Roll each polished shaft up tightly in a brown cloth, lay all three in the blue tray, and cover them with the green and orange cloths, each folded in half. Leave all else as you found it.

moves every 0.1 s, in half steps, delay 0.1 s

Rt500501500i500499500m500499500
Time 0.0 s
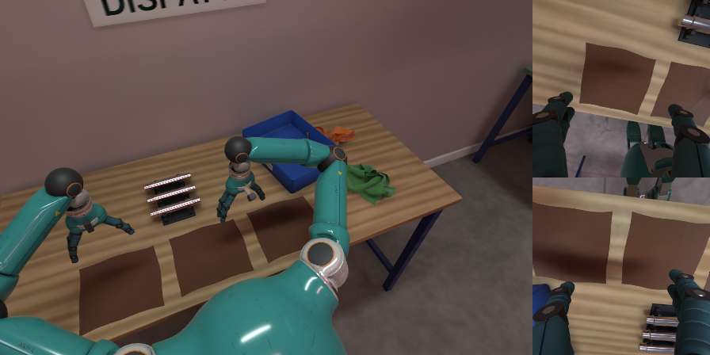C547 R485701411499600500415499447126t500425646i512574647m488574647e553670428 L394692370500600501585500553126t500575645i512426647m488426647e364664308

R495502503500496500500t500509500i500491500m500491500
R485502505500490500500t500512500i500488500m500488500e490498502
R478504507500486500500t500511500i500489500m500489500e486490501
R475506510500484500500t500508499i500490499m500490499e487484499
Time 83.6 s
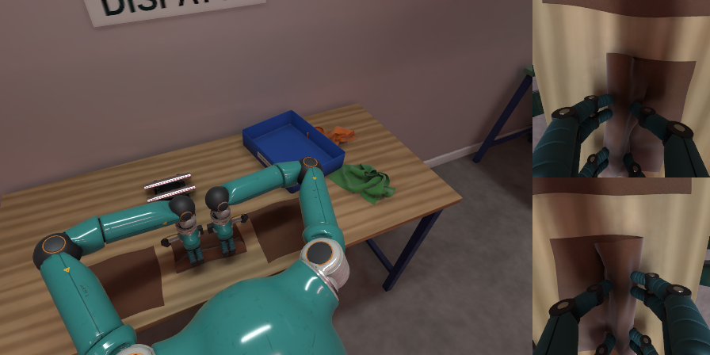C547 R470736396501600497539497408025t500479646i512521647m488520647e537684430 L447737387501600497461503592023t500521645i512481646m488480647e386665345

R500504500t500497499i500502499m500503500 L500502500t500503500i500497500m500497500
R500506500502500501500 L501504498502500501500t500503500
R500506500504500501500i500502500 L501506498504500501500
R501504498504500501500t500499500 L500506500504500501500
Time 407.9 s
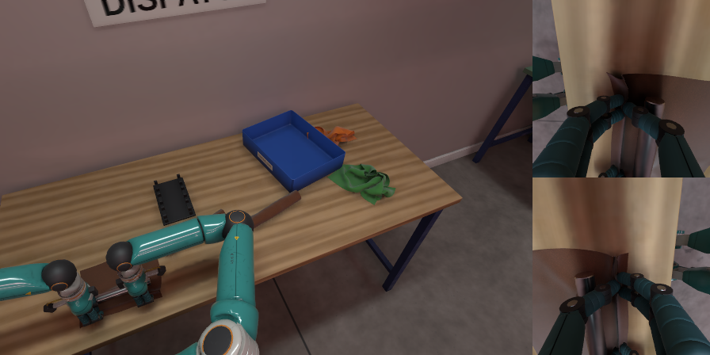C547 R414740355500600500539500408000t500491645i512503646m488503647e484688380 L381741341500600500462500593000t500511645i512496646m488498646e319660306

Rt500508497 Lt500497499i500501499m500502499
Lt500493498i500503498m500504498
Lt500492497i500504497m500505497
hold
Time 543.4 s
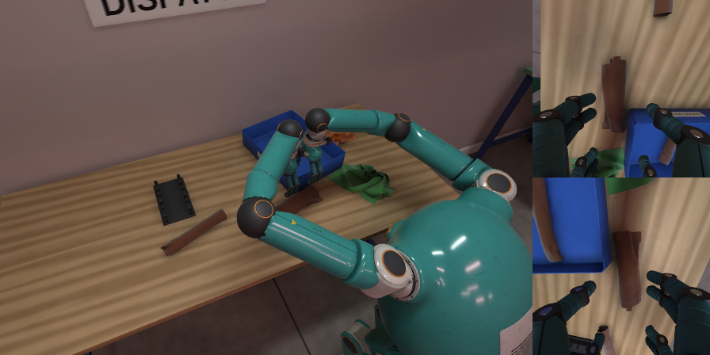C547 R538702451494600508556510418070t500456646i512543647m488543647e611665463 L518703437495599509444490582069t500544646i512457647m488457647e499649360

R520502507497500503500t500508500i500494500m500494500e529492525 L481502486501500496500e496500478
R529502510496500505500t500503500i500497500m500497500e536492532 L476504482502500494500
R533502511493500505500t500507499i500494499m500494499e539498534 L475502483504500493500
R536504510493500505500t500517497i500486498m500486498 L473508479504500493500
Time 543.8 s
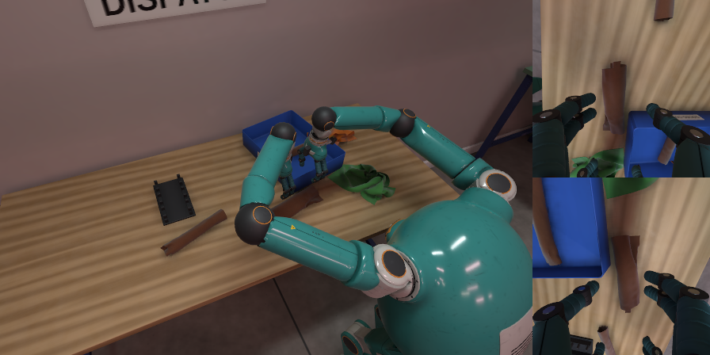C547 R543702453491599505556510418061t500461646i512539647m488539647e618664470 L513704433499599510443491582069t500544646i512457647m488457647e497650354

R536506510493500505500t500500499i500499500m500499500 L469508478504500493500
R538506512493498505500t500496501 L467508477504502493500
R539510513492500506500 L467512477502500491500
R539510513492500506500t500496501 L467514477504500490500
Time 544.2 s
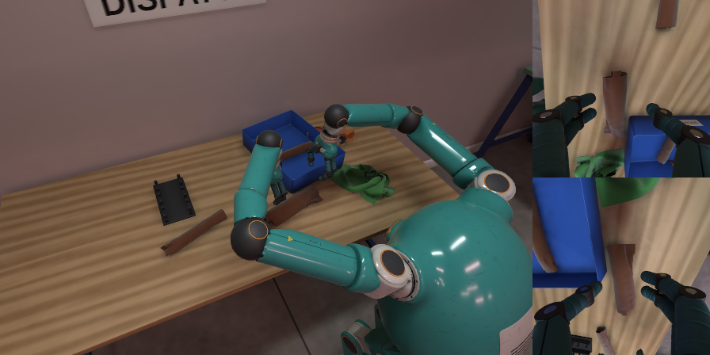C547 R551704455487599501556508417057t500462645i512536646m488537646e627667477 L506706428505599513443492582069t500544646i512457647m488457647e495653346

R539512513492500506500 L469516475504500490500
R538514512493500508500 L469518475505500491500
R536514513493500508500 L467518477505500491500
R535516515491500508500 L469518478504500490500
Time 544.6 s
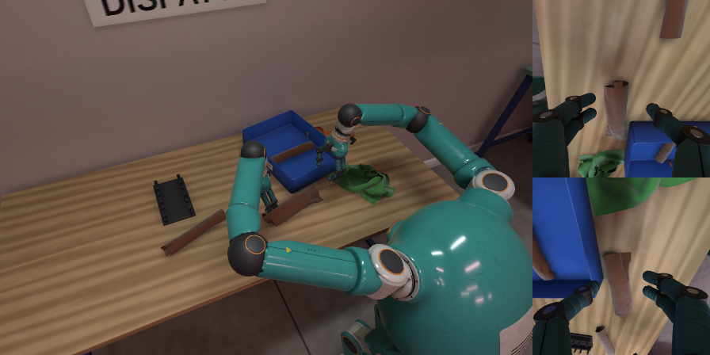C547 R560707458481598496555507417059t500461646i512537646m488538646e638672484 L499710423512598516443493582069t500544646i512457647m488457647e495656338

R532518515491498508500 L470520479505500488500
R529520515491498508500 L473524479505502488500
R526520515491500508500 L473524479505502488500
R524524516491500508500 L475526480506500487500
